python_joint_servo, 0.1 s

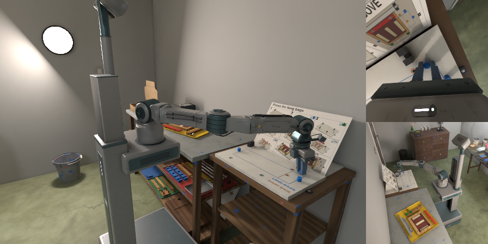R joints 71 90 87 42 -88 78 0, 532 -574 36, 14 -9 -99, -49 -87 0, 18. Torso joints 520. Base. Camera -377 -947 522, 54 79 -29, 82 -57 -1
arm.servo_j([1.248, 1.572, 1.514, 0.729, -1.533, 1.367, -0.002])
arm.gripper.move(0.018)
torso.move(0.520)
base.move(0.000, 0.000, 0.000)

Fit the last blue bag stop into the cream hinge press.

arm.servo_j([1.250, 1.574, 1.512, 0.734, -1.535, 1.363, 0.001])
arm.gripper.move(0.030)
